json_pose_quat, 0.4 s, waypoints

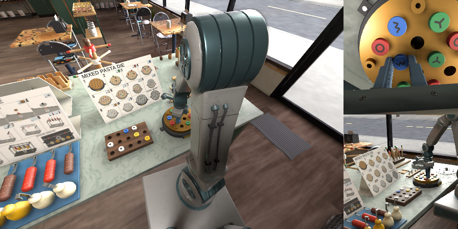R 389 -38 66, -1 1 -100, 80 -60 -1, 24. Camera -4 127 627, 61 -19 -77, -30 -95 0
{"arm": {"position": [0.389, -0.038, 0.066], "rotation": [0.004, -0.893, -0.449, 0.001], "gripper": 0.024}}

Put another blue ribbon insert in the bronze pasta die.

{"arm": {"rotation": [0.004, -0.894, -0.449, 0.001], "gripper": 0.039}}
